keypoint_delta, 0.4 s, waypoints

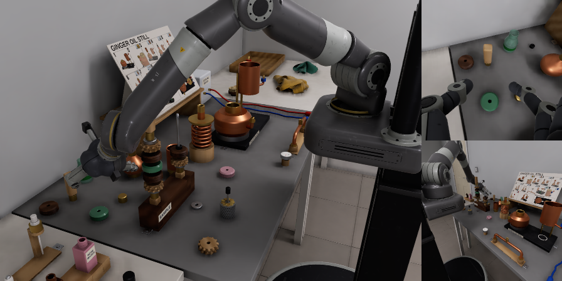R -334 565 916, -49 72 49, 71 0 71, 65, tips 0 -46 176, 30 125 157, 0 42 178, -30 124 157. Base. Camera 1477, 0 44 90, 100 0 0

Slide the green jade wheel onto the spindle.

R513566488499504489500502500t500502500i500501499m500501500r500501499 B500500500
